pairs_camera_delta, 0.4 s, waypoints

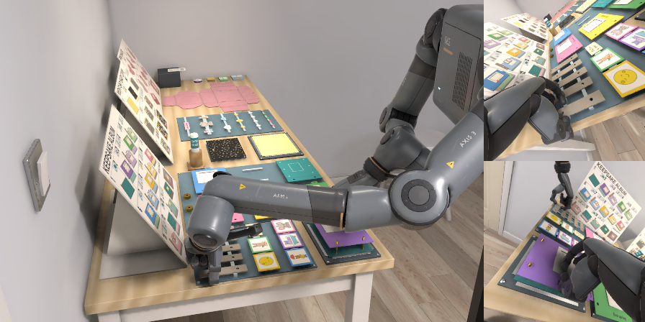R 250 151 1125, 0 91 41, -100 1 -1, 0, tips 17 36 108, 25 54 110, 6 45 64, -14 43 57. L -69 243 1012, 4 91 42, 36 38 -85, 11, tips 17 -27 108, 26 -66 109, 6 -44 75, -13 -40 67. Base. Camera 649, -3 -91 -42

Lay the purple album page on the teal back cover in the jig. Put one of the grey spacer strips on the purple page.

R: position x=+2 y=+19 z=+9 thumb thumb_x=+5 thumb_y=+24 thumb_z=-16 index index_x=-2 index_y=-22 index_z=-18 middle middle_x=+0 middle_y=+0 middle_z=+1 ring ring_x=+0 ring_y=+0 ring_z=+1 | L: position x=+0 y=+0 z=+0 grip=-8 thumb thumb_x=+0 thumb_y=-4 thumb_z=-2 index index_x=+0 index_y=+7 index_z=-2 middle middle_x=+0 middle_y=+0 middle_z=+0 ring ring_x=+0 ring_y=+0 ring_z=+0
